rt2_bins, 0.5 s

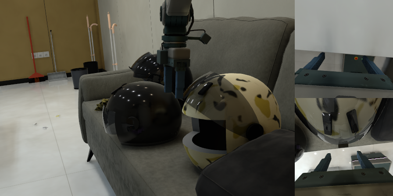R 324 -672 255, 0 9 -100, -100 4 0, 75. L 474 239 366, 0 0 -100, 0 -100 0, 110. Camera -561 -307 469, 92 -30 -23, -33 -94 -8

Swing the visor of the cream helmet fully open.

0 130 191 160 90 130 126 70 128 128 128 128 128 128 0
